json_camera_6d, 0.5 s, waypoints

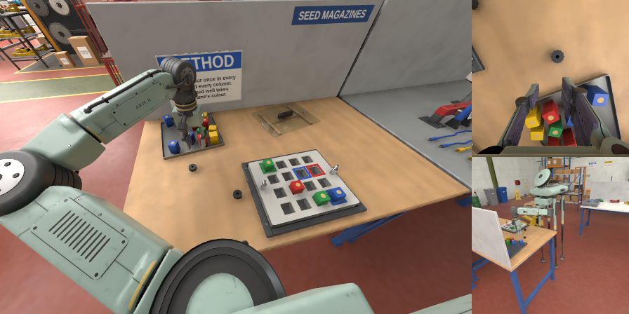R -151 -53 594, 0 68 73, -100 -3 3, 41. Base. Camera 498, 0 -68 -74
{"arm": {"position": [-0.151, -0.053, 0.594], "rotation": [-0.046, 0.731, -0.680, -0.999, -0.033, 0.031], "gripper": 0.041}, "base": [0.000, 0.000, 0.000]}

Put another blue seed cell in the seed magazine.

{"arm": {"position": [-0.263, -0.084, 0.627], "rotation": [-0.115, 0.730, -0.674, -0.993, -0.087, 0.076], "gripper": 0.041}, "base": [0.000, 0.000, 0.000]}
